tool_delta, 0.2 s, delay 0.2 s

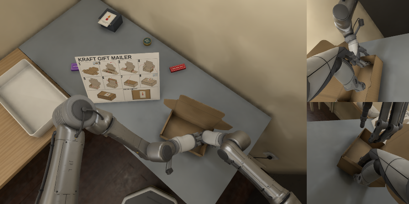R 264 990 136, 12 99 -6, -89 13 44, 8, tips 17 40 133, 24 64 134, 7 64 133, -11 64 130. L 152 898 124, 14 97 21, -94 20 -26, 69, tips 12 -8 134, 25 -94 135, 6 -93 136, -12 -94 131. Base. Camera 1026, -1 93 35, 100 2 0

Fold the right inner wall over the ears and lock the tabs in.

R501500503500500500492t491525490i499486494m500493497r500499500 L551487506502506452499t500500499i500500500m500500500r500501500 B500500500
